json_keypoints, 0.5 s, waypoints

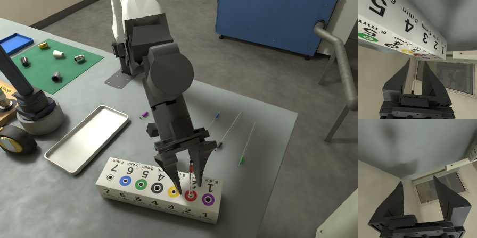R 295 -297 108, 69 7 -72, 6 99 15, 75. L 441 -15 73, 61 -47 -64, 62 79 1, 34. Camera 548 -215 474, -36 59 -72, 87 50 -2
{"right": {"points": [212.2, -304.9, 194.2, 292.5, -343.8, 101.0, 298.4, -250.1, 115.3]}, "left": {"points": [368.5, 40.8, 149.9, 458.2, 6.2, 73.1, 424.8, -36.4, 72.4]}}

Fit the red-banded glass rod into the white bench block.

{"right": {"points": [212.2, -304.8, 194.1, 292.6, -343.7, 101.0, 298.4, -250.0, 115.3]}, "left": {"points": [340.6, 64.4, 177.0, 442.9, 45.9, 100.5, 384.3, -28.9, 99.2]}}
